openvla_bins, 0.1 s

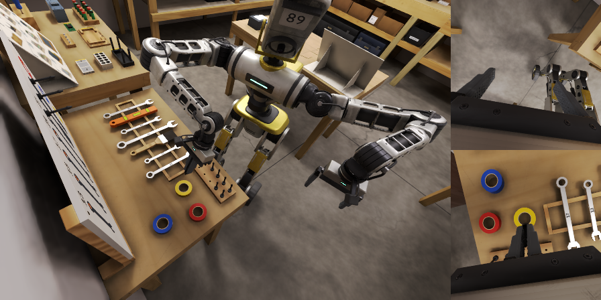R -132 68 727, -43 72 54, -63 -67 39, 7. L 322 142 652, -16 59 79, -81 -54 24, 110. Base. Camera 760, 16 -59 -79

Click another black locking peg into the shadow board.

111 120 114 115 114 136 0 128 128 128 128 128 128 255 128 128 128
